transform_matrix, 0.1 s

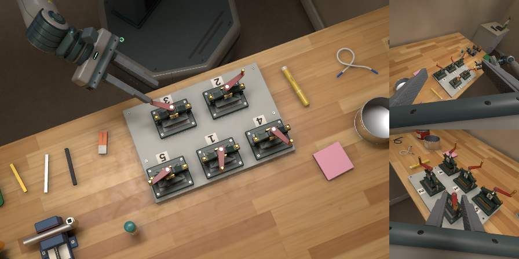R 343 -496 971, 81 17 -57, 20 -98 0, 32. L 599 -53 1322, 0 -89 -45, -89 -21 41, 128. Camera 674 -768 2064, -17 22 -96, 83 55 -2
right matrix: 0.554 0.203 0.807 0.343 0.113 -0.979 0.169 -0.496 0.825 -0.002 -0.566 0.971; gripper: 0.032
left matrix: 0.464 -0.886 0.005 0.599 -0.395 -0.212 -0.894 -0.053 0.793 0.413 -0.449 1.322; gripper: 0.128

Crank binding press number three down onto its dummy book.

right matrix: 0.576 0.195 0.794 0.352 0.113 -0.981 0.159 -0.504 0.810 -0.002 -0.587 0.949
left matrix: 0.463 -0.886 0.005 0.599 -0.395 -0.211 -0.894 -0.053 0.794 0.412 -0.448 1.322
